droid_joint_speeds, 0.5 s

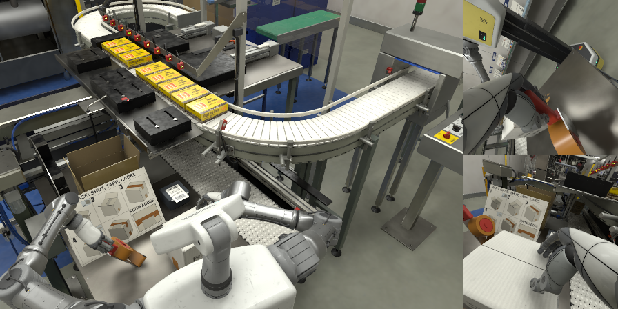R joints 26 53 -39 119 42 -54 53, 609 -195 228, -2 37 -93, 98 20 6, 56, tips 13 16 133, 25 88 135, 7 88 135, -11 89 131. L joints 57 45 -50 72 115 -94 -133, 646 215 217, 17 -42 -89, 92 38 0, 16, tips 16 -34 134, 24 -65 135, 6 -66 136, -11 -58 129. Torso joints 761. Base. Camera -339 171 1362, 70 -36 -62, -45 -89 1

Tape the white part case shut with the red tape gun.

[0.00, 0.00, 0.00, 0.00, 0.00, 0.00, 0.00, 0.45, 0.000, 0.000, 0.000, 0.000, 0.000, 0.000, 0.000, 0.000, 0.000, 0.000, 0.000, 0.000, 0.06, 0.16, 0.12, 0.22, 0.21, 0.00, 0.13, 0.99, 0.000, 0.000, 0.000, 0.000, 0.000, 0.000, 0.000, 0.000, 0.000, 0.000, 0.000, 0.000, 0.001, 0.000, 0.000, 0.000]
